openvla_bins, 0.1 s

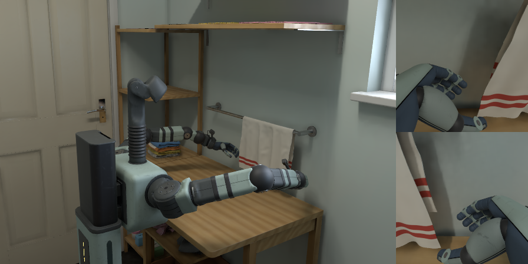R 405 215 1661, -33 29 90, 93 -7 37, 50, tips 12 8 104, 18 71 105, 3 71 105, -11 71 102. L 184 115 1967, 62 65 -45, -69 17 -71, 50, tips 13 -8 104, 18 -71 105, 3 -70 105, -11 -71 102. Base. Camera 726, 1 -97 -25

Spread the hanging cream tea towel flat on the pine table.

127 129 131 128 128 128 159 128 128 128 128 128 128 128 128 128 128 128 128 130 130 128 128 128 128 158 128 128 128 128 128 128 128 128 128 128 128 128 128 128 128
